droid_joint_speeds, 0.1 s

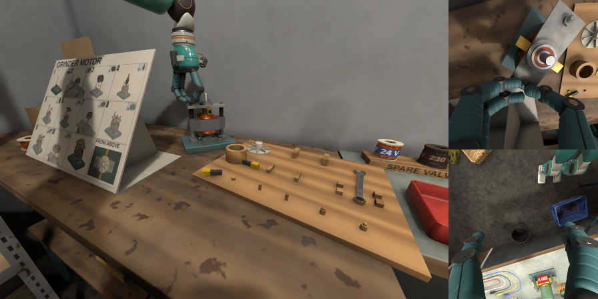R joints 78 111 -53 131 113 -88 -47, 304 -358 195, 0 0 -100, 0 100 0, 126, tips 0 -75 146, 12 74 147, -12 74 147. L joints 105 94 -100 88 -72 80 -74, 454 488 143, 1 0 -100, 8 -100 0, 1, tips 0 10 131, 12 -11 132, -12 -5 130. Torso joints 471. Base. Head 44 23. Camera 174 64 199, 66 65 -38, 70 -71 0

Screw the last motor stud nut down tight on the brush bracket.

[0.00, 0.01, 0.00, 0.00, 0.00, 0.01, -0.02, 0.00, 0.000, 0.000, 0.000, 0.000, 0.000, 0.000, 0.000, 0.000, 0.000, -0.18, 0.01, 0.24, -0.05, -0.04, 0.07, -2.27, 1.00, 0.000, -0.017, -0.012, 0.000, 0.016, -0.020, 0.000, 0.017, -0.015, 0.000, 0.000, 0.000, 0.00, 0.00, 0.00]
